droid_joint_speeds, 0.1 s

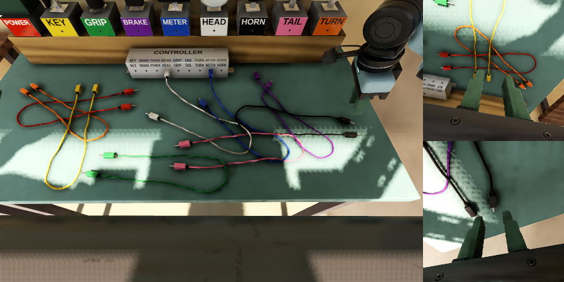R joints 119 53 -95 97 81 -99 146, 519 -361 73, -7 -27 -96, 98 -21 -2, 27. L joints 117 84 -69 125 89 -91 40, 436 402 200, 31 -1 -95, 1 100 0, 27. Torso joints 373. Base. Head 0 60. Camera 193 0 457, 50 0 -87, 0 -100 0

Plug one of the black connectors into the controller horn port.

[-0.11, -0.12, -0.01, -0.16, -0.04, -0.03, 0.51, 0.76, 0.00, 0.00, 0.00, 0.00, 0.00, 0.00, 0.00, 0.75, 0.000, 0.000, 0.000, 0.00, 0.00, 0.00]
